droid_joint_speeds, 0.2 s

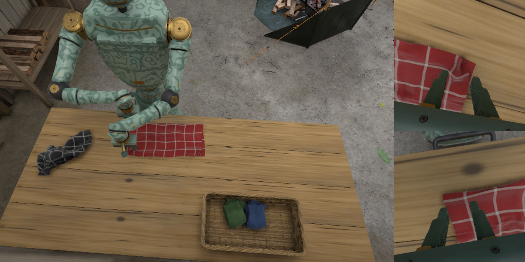R joints 72 17 -94 110 96 -106 123, 372 -16 836, 0 0 -100, -9 100 0, 34. L joints 57 -3 -51 65 82 -128 -82, 536 2 838, -5 -1 -100, 8 -100 0, 37. Torso joints 329. Base. Camera 988 364 1900, -48 -2 -88, -6 100 1

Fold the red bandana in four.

[-0.14, 0.01, -0.03, -0.09, -0.19, 0.09, -0.10, 0.69, -0.01, -0.06, -0.06, -0.21, -0.20, 0.23, -0.20, 0.67, 0.000, 0.000, 0.000, 0.00]
